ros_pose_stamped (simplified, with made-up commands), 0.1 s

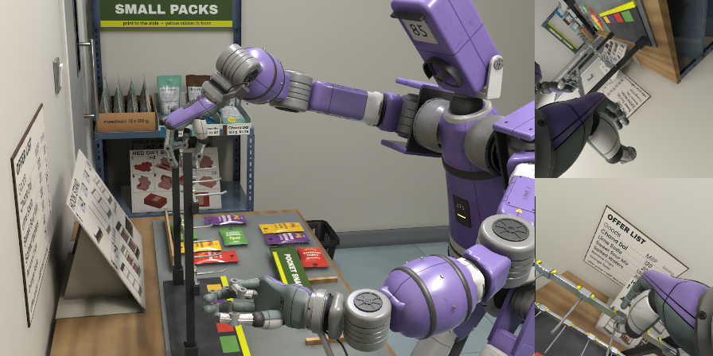R 664 -151 355, 4 -1 -100, 96 -28 4, 12, tips 15 28 124, 16 65 126, 7 44 67, -10 42 61. L 766 267 252, 99 -11 11, 10 99 11, 40, tips 15 -19 125, 24 -74 125, 7 -74 125, -10 -40 66. Base. Camera 1111 1102 757, -43 -85 -31, -89 45 2
right_pose: {position: {x: 0.6639, y: -0.1511, z: 0.3552}, orientation: {x: 0.799, y: 0.601, z: 0.012, w: 0.017}}
right_gripper: {position: 0.0116}
right_thumb: {thumb_x: 0.0153, thumb_y: 0.0278, thumb_z: 0.1242}
right_index: {index_x: 0.0156, index_y: 0.0652, index_z: 0.1256}
right_middle: {middle_x: 0.0066, middle_y: 0.0436, middle_z: 0.0672}
right_ring: {ring_x: -0.0099, ring_y: 0.0417, ring_z: 0.0606}
left_pose: {position: {x: 0.7657, y: 0.2674, z: 0.2516}, orientation: {x: 0.072, y: 0.662, z: -0.001, w: 0.746}}
left_gripper: {position: 0.0402}
left_thumb: {thumb_x: 0.0148, thumb_y: -0.0189, thumb_z: 0.1247}
left_index: {index_x: 0.0242, index_y: -0.0738, index_z: 0.1252}
left_middle: {middle_x: 0.0066, middle_y: -0.0743, middle_z: 0.1254}
left_ring: {ring_x: -0.0100, ring_y: -0.0403, ring_z: 0.0660}
base: {forward: 0.0000, left: 0.0000, turn_left: 0.000}

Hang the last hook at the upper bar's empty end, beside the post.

right_pose: {position: {x: 0.6639, y: -0.1513, z: 0.3592}, orientation: {x: 0.798, y: 0.601, z: 0.025, w: 0.033}}
right_gripper: {position: 0.0119}
right_thumb: {thumb_x: 0.0154, thumb_y: 0.0273, thumb_z: 0.1243}
right_index: {index_x: 0.0155, index_y: 0.0651, index_z: 0.1256}
right_middle: {middle_x: 0.0066, middle_y: 0.0431, middle_z: 0.0732}
right_ring: {ring_x: -0.0099, ring_y: 0.0407, ring_z: 0.0651}
left_gripper: {position: 0.0403}
left_thumb: {thumb_x: 0.0141, thumb_y: -0.0192, thumb_z: 0.1244}
left_middle: {middle_x: 0.0067, middle_y: -0.0745, middle_z: 0.1254}
left_ring: {ring_x: -0.0100, ring_y: -0.0403, ring_z: 0.0661}
base: {forward: -0.0001, left: -0.0001, turn_left: 0.000}
